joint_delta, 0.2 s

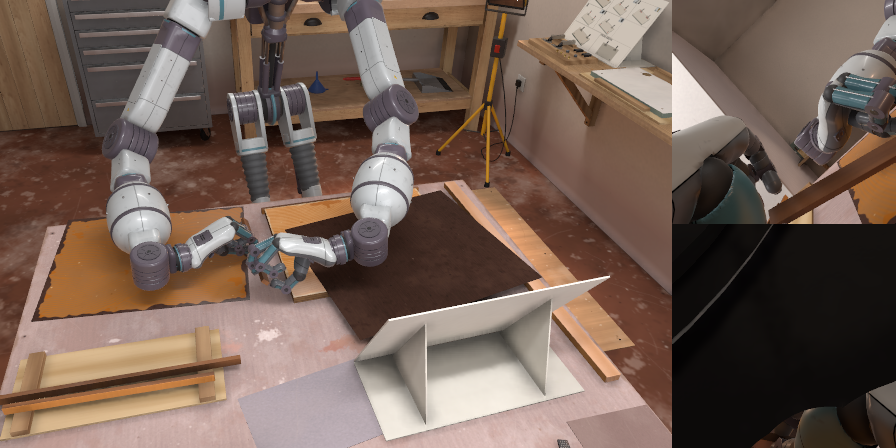R joints 33 37 -12 72 125 -97 -88, 558 -291 820, -17 75 -64, 7 65 75, 0, tips 21 45 153, 24 69 155, 9 55 79. L joints 72 -3 -62 39 133 -62 -110, 732 -317 849, -2 -72 -69, 27 66 -70, 19, tips 24 -30 133, 25 -86 135, 9 -54 91. Torso joints 510. Base. Camera 1664 -586 1678, -74 35 -57, 42 91 2

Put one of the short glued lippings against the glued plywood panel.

Rt501511497i502488495m500500500 L500500500500500500500501t500500500i500500500m500500502 B500500500
